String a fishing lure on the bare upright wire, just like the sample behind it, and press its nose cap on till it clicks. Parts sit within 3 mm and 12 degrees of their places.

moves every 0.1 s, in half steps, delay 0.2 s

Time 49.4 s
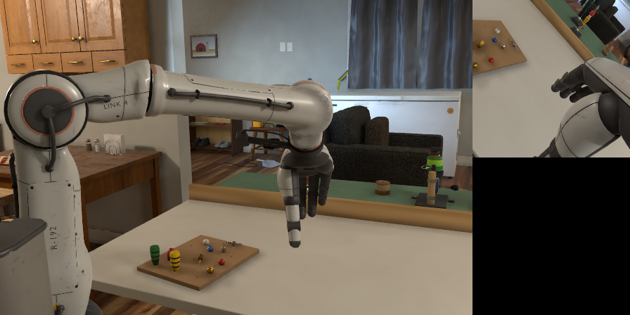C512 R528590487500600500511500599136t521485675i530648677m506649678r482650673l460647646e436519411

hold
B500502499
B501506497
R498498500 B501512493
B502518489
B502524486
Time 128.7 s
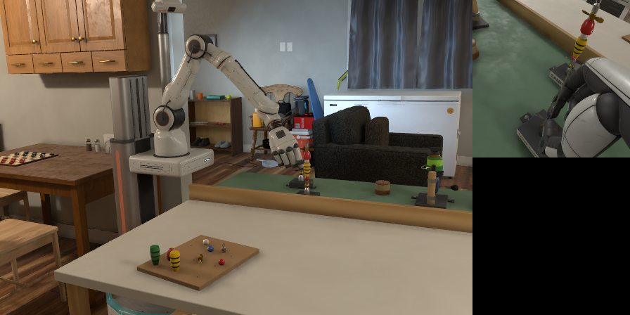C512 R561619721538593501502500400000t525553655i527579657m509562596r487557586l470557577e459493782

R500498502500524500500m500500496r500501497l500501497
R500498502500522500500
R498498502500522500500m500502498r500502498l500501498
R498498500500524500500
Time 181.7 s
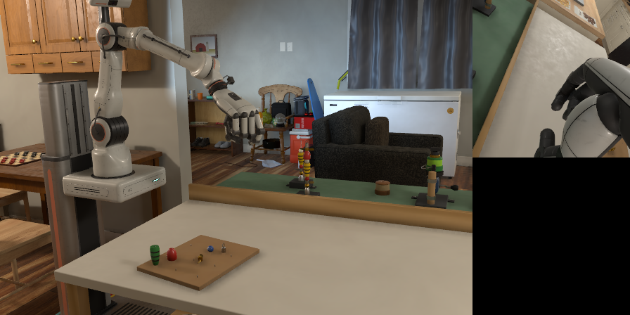C512 R503577639503600505578500438020t524537654i524596657m509562605r486557594l470555585e386483703

R452518400498484502500
R454520400498484500500
R452522400498482500500
R452526400498482500500
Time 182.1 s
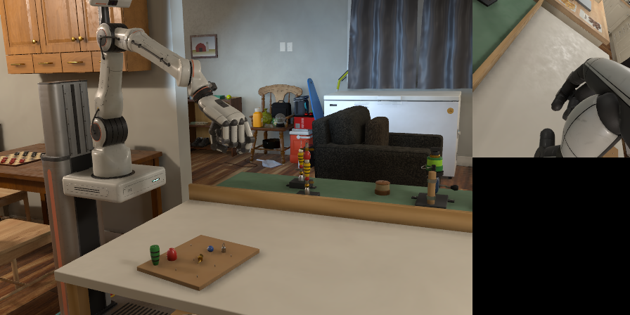C512 R493580620502600504585500447020t524537654i524596657m509562605r486557594l470555585e389484695

R454528402496484500500
R454530404496484500500
R454532406498484500500
R454534406498484500500
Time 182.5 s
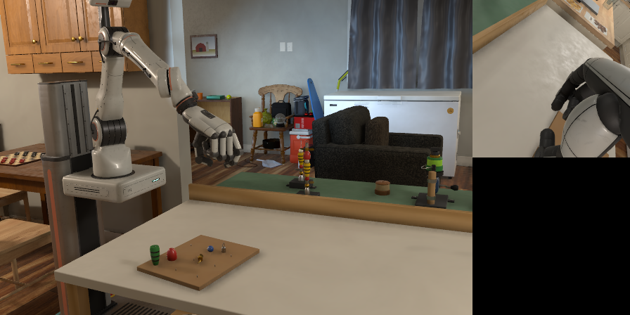C512 R482586596501600503592500460020t524537654i524596657m509562605r486557594l470555585e393489682

R454538406498486500500
R454540408498486500500
R454544408496486500500
R454546412496488500500
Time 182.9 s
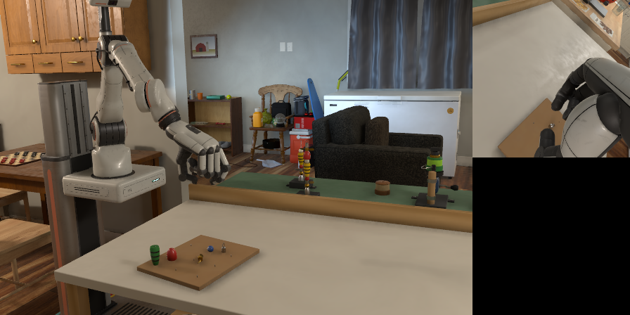C512 R472593575501600502596500472020t524537654i524596657m509562605r486557594l470555585e395497666

R452550416498488500500
R452554418498488500500
R454558426498490500500
R456558436498492500500
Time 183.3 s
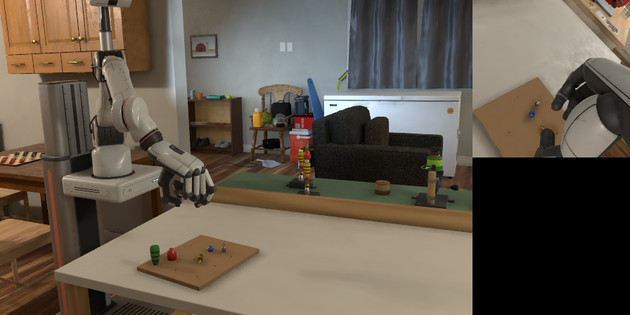C512 R462604555500600501598500482020t524537654i524596657m509562605r486557594l470555585e395511648

R466546454
R476532472
R488514488
hold
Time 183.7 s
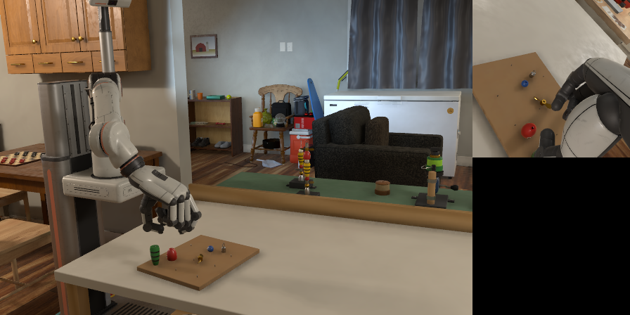C512 R453616541500600501599500488020t524537654i524596657m509562605r486557594l470555585e393527636

hold
hold
hold
hold
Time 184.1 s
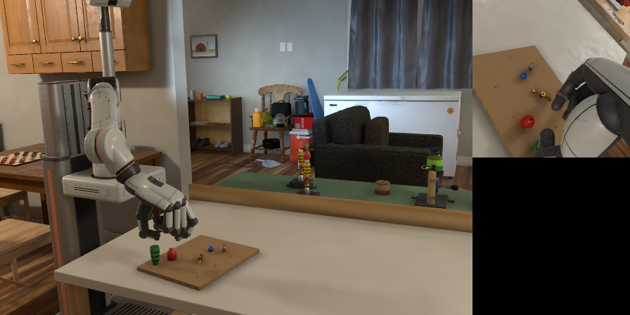C512 R452618539500600501599500488020t524537654i524596657m509562605r486557594l470555585e393529634

R500496506
R502496506
hold
R500498504
hold
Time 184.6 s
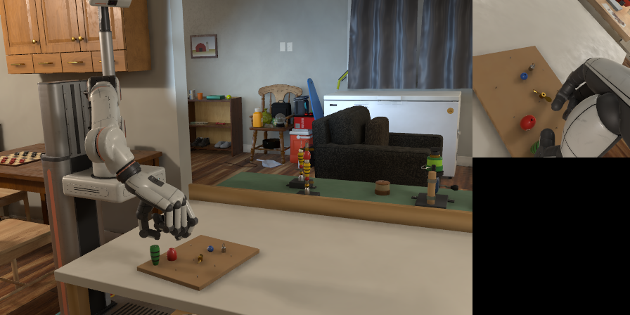C512 R452618539500600500599500488020t524537654i524596657m509562605r486557594l470555585e393528635

hold
R504504516
R508514528
R508522526
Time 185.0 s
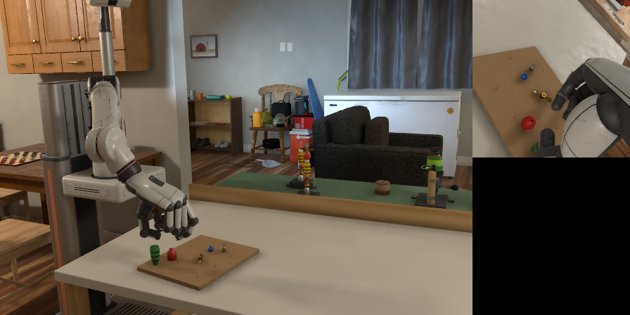C512 R452618540500600500599500488020t524537654i524596657m509562605r486557594l470555585e393528635

R502528512
R498532504
R498534504
R498530502
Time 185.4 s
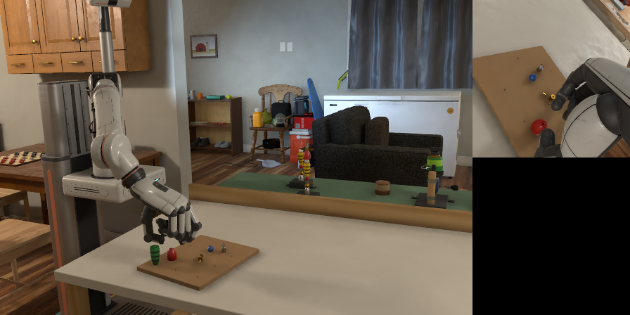C512 R453624543500600500599500488020t524537654i524596657m509562605r486557594l470555585e394526636

R500530502
R500526502
R500518504
R498506504
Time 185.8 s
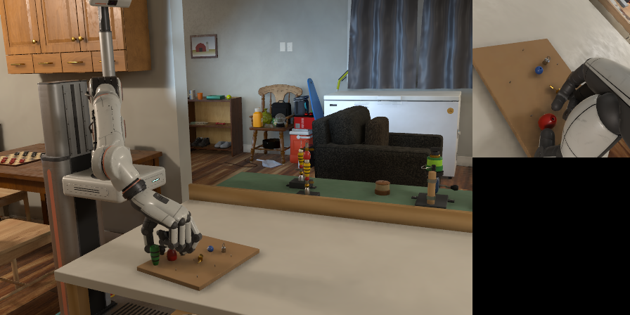C512 R453631543500600501599500488020t524537654i524596657m509562605r486557594l470555585e394529635

hold
hold
R500498502
Rt500503500i500497500
Rt500505500i501495500
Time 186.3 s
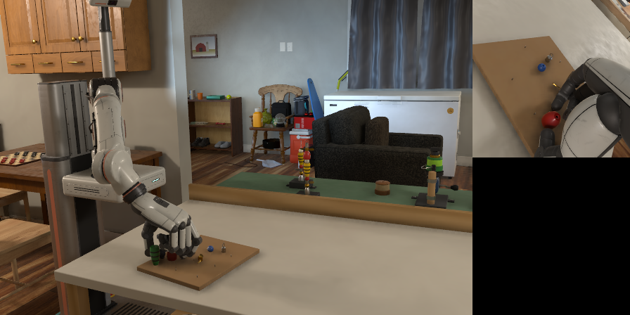C512 R453633544500600500599500488020t524537654i524596657m509562605r486557594l470555585e394530634

R498498502i501495500
Rt500503500i501495500
Ri500495500
Rt500502500i500495500
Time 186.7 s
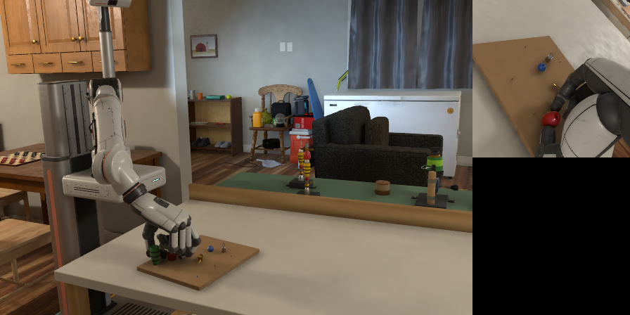C512 R453633543500600500599500488013t524542654i525591657m509562605r486557594l470555585e394530634

Rt500502500i500495500
Rt500499500i500499499
Rt500501499i500497498m500500498r500500497l500500498
R500498502m500499495r500500496l501500496
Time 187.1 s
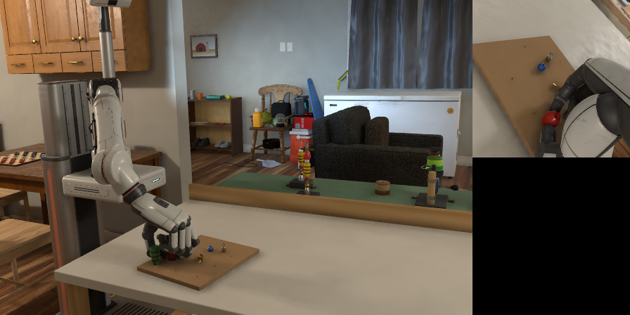C512 R453633543500600500599500488010t524543655i525587657m509562605r486557594l470555585e394530634

Rt500504499i500497499r500500496
Rm500500495r500500496l501501496
Rm500500496r500500496l500501496
Ri501497499m500500496r500501496
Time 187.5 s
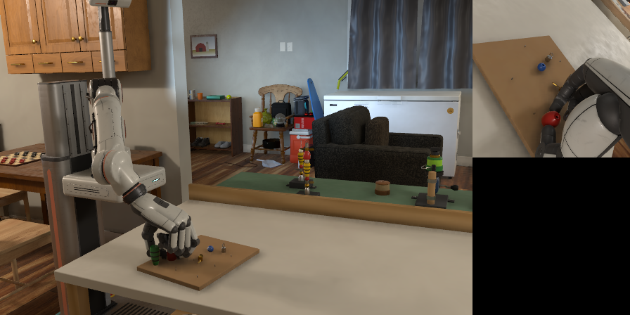C512 R453633543500600500599500488009t524543654i525586656m509561601r486557590l470556581e394530634

Rm500501497r500501497l500501497
hold
Rm500501498r500502498
R500496502
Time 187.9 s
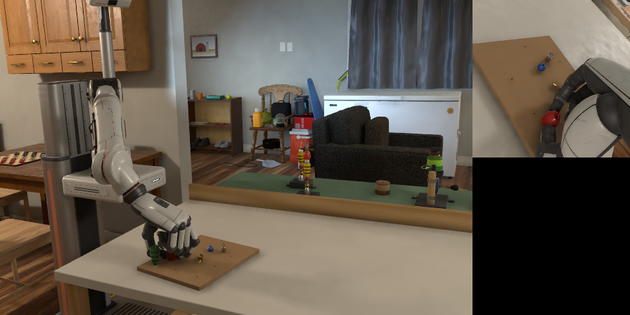C512 R453633543500600500599500488009t524543654i526586657m509562596r486557585l469557577e394530634

R500494502
R498488502
R498484502
R498478502
R500478502
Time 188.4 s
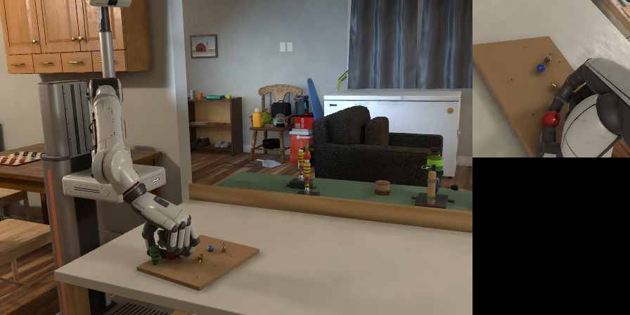C512 R453633543500600500599500488009t524543654i526586657m509562594r486559584l469557576e394530634

R500484502
hold
hold
R506478516
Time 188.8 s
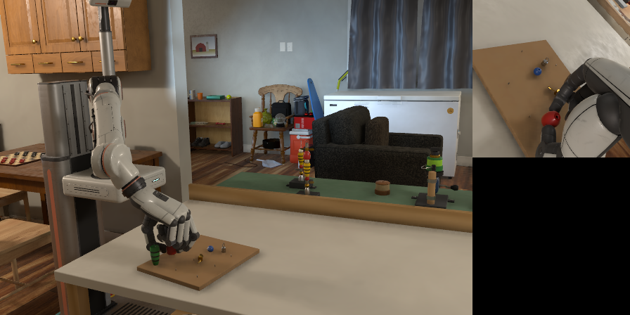C512 R453629543500600500599500488009t524543654i526586657m509562594r486559584l469557576e394528635

R514458530
R528440550498506500500
R538436568500510500500
R546436580500512500500
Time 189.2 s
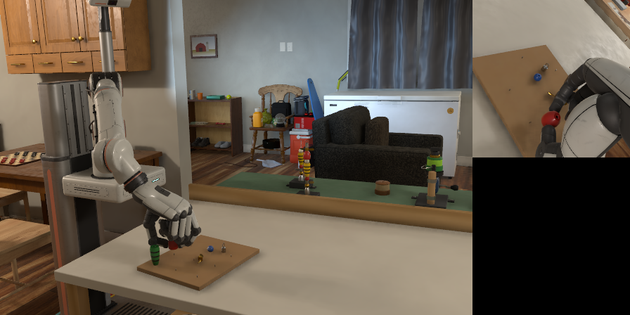C512 R454626545500600500599500488009t524543654i526586657m509562594r486559584l469557576e394524638

R546440584500512502500
R548446588500512500500
R550450590502514500500t501503499i500497499
R550454590502514500500
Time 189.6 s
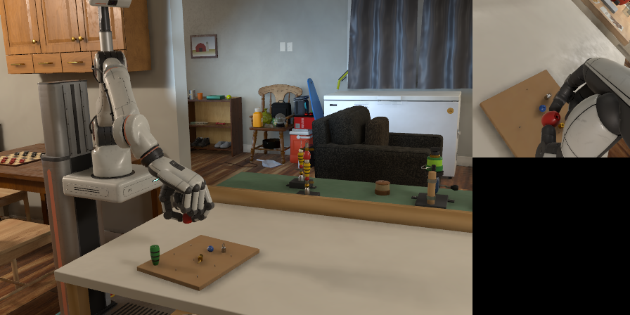C512 R464612562500600499598500479009t524543654i526586657m509562594r486559584l469557576e396508652

R552456592500514500500
R550460592500514500500
R552462594502516500500
R552464594502516500500
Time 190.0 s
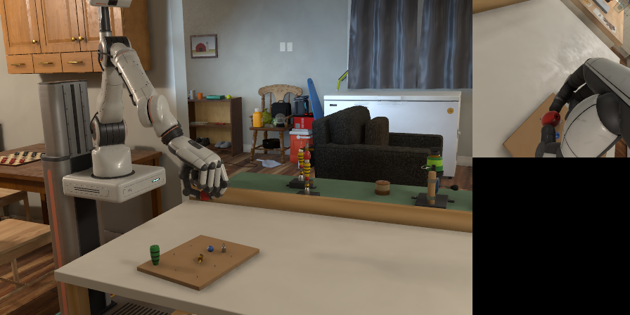C512 R476602581500600499595500468009t525543654i525586657m509562594r486559584l469557576e396496668

R552466594500516502500
R552468594500518500500
R554470594500518500500
R552472594502518500500
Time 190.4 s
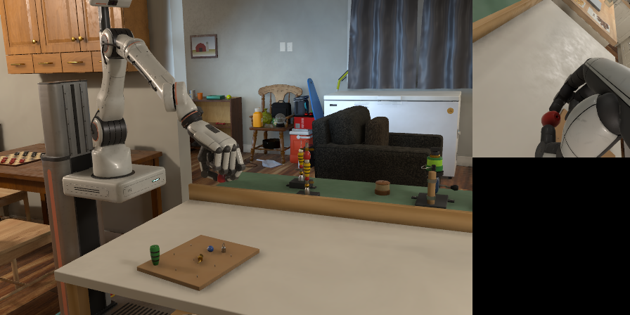C512 R486596598500600500591500458009t525543654i525586657m509562594r486559584l469557576e395489683

R552474592502518500500
R552476592500518500500
R552476594500518500500
R554476596500518500500
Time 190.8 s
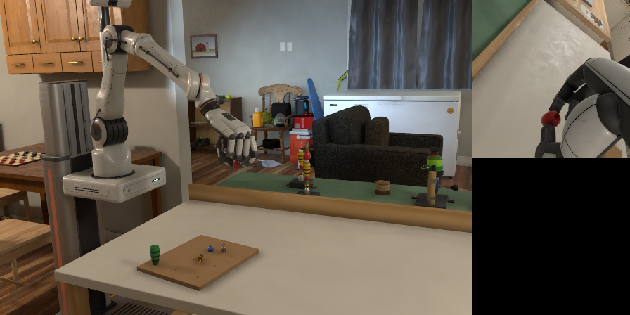C512 R499589621500600500583500445009t525543654i525586657m509562594r486559584l469557576e394486694

R554478596502518500500
R554482594502518500500
R554484594500518500500
R554484596500518500500
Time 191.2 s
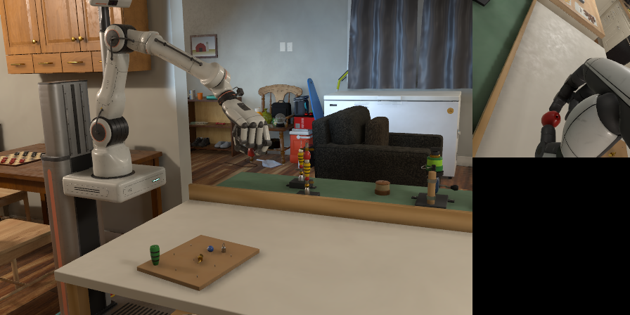C512 R511585641500600500575500434009t525543654i525586657m509562594r486559584l469557576e395485700

R554484596500518498500
R552488594500516500500
R552490594502516500500
R554490596502516500500
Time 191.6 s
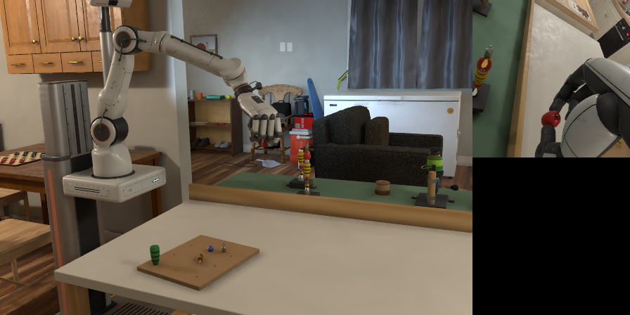C512 R524582662500600499565500424009t525543654i525586657m509562594r486559584l469557576e402487704

R554492598500514500500
R554494596500514500500
R554496594502514500500
R554498596502512500500
